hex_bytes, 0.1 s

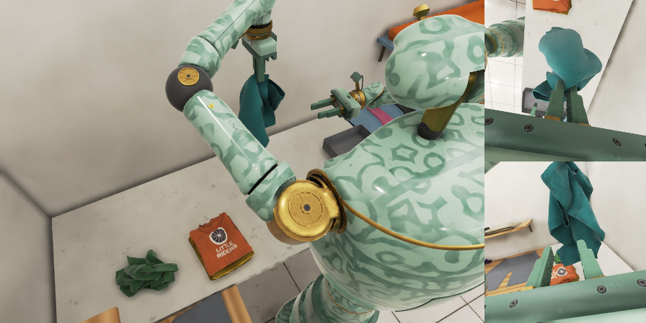R 205 669 790, -95 -1 -32, -32 0 95, 36. L 16 499 751, 0 100 0, -41 0 91, 6. Base. Camera 1914, -5 75 66, 100 6 0

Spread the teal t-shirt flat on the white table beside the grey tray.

7E480782D7FD7D17F8AB2800800800800800800EED800800800
